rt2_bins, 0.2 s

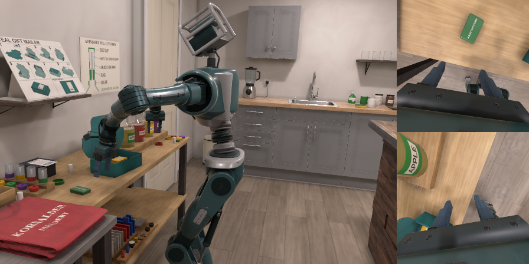R 412 -319 163, 10 -18 -98, -87 -49 0, 50. L 413 307 112, 20 0 -98, -1 -100 0, 76. Base. Camera -259 1546 574, 21 -96 -20, -97 -22 4

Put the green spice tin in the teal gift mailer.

0 128 128 128 128 128 128 138 128 128 128 128 128 128 78 140 145 112
